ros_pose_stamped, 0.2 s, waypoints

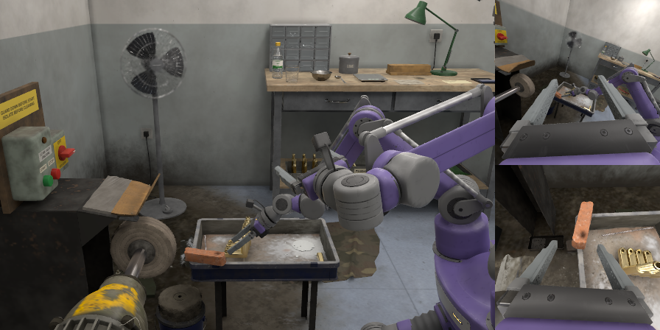R 594 -358 154, 74 -4 -67, -10 -99 -6, 80. L 432 188 659, 28 -96 -7, -88 -29 39, 80. Camera 524 1063 971, 1 -94 -34, -100 -1 0
right_pose: {position: {x: 0.5943, y: -0.3578, z: 0.1536}, orientation: {x: -0.913, y: 0.058, z: -0.404, w: 0.004}}
right_gripper: {position: 0.0800}
left_pose: {position: {x: 0.4317, y: 0.1884, z: 0.6585}, orientation: {x: 0.661, y: -0.313, z: 0.455, w: 0.508}}
left_gripper: {position: 0.0800}

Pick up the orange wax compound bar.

right_pose: {position: {x: 0.6245, y: -0.3616, z: 0.1272}, orientation: {x: -0.885, y: 0.077, z: -0.457, w: -0.039}}
left_pose: {position: {x: 0.4318, y: 0.1880, z: 0.6578}, orientation: {x: 0.661, y: -0.313, z: 0.455, w: 0.508}}
